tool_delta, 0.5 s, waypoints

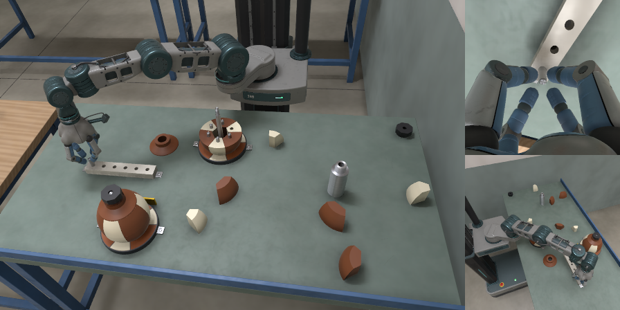R -564 859 808, -6 100 -4, -44 -6 -90, 25, tips 0 -22 158, 22 0 158, 0 22 157, -22 0 158. Base. Camera 1785, -6 74 67, 100 9 0

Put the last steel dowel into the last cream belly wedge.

R501499513500500500481t500510500i488500500m500490500r511500500 B500500500
